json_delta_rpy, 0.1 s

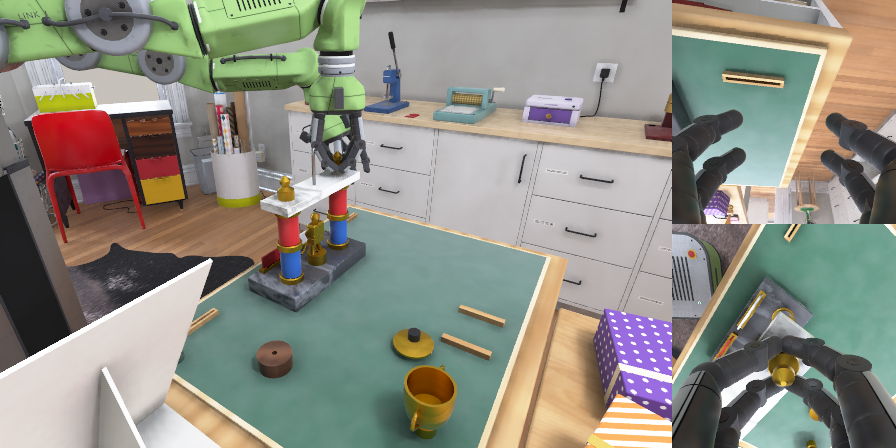R 632 -53 207, 0 0 -100, 100 6 0, 0, tips 19 -7 146, 18 5 146, -18 6 146, -18 -6 146. L 670 151 113, 38 -20 -90, 48 88 0, 68, tips 18 42 146, 18 -42 146, -18 -42 147, -18 42 146. Base. Camera 621 -734 424, 1 90 -45, 100 -2 -1

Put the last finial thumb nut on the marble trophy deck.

{"right": {"rotation": {"roll": -0.1, "pitch": 0.1, "yaw": -12.1}}}
